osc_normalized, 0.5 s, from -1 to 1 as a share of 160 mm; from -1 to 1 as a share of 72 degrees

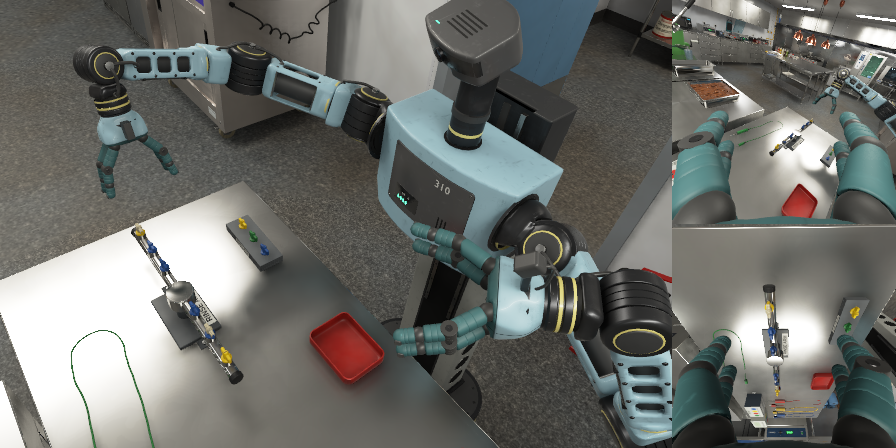R 524 -389 1075, 0 31 -95, -100 0 0, 111, tips 19 -63 131, 19 64 131, -19 64 131, -19 -64 131. L 413 230 1291, 60 -78 -19, -74 -63 24, 112, tips 19 66 131, 19 -66 131, -19 -66 131, -19 66 131. Base. Camera 723 439 1738, -47 -53 -70, -79 61 6

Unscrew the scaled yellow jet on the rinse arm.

[0.100, 0.076, -0.183, 0.000, 0.002, -0.007, -0.21, 0.000, 0.110, 0.002, 0.000, -0.100, 0.002, 0.000, -0.100, 0.002, 0.000, 0.101, 0.002, 0.000, 0.000, 0.000, 0.000, 0.000, 0.000, -1.00, 0.000, 0.000, 0.000, 0.000, 0.000, 0.000, 0.000, 0.000, 0.000, 0.000, 0.000, 0.000, 0.000, 0.000, 0.000]
